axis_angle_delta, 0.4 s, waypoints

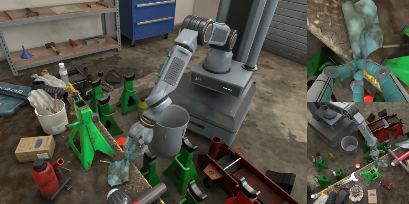R 792 -63 308, 47 -18 -86, -9 -98 16, 0, tips 0 -6 148, 7 2 149, -7 6 149. Camera 1205 295 980, -68 -43 -60, -56 83 4

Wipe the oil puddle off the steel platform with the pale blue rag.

position: -0.5 -2.1 -0.3; rotation: 0.58 0.81 -0.03 0.5; gripper: 2.5; thumb: 0.0 2.1 -1.3; index: -2.7 -1.4 -2.0; middle: 2.7 -1.8 -2.1
